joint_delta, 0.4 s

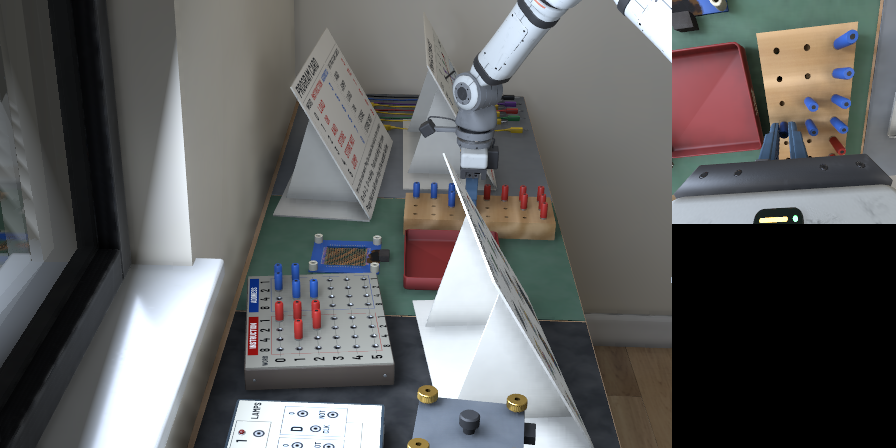R joints 52 52 91 0 36 -46, 423 -467 58, 1 0 -100, -12 -99 0, 12. Torso joints 512. Base. Camera 703 1344 880, -1 -90 -43, -100 2 0

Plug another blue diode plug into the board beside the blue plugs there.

R500480504500515500488
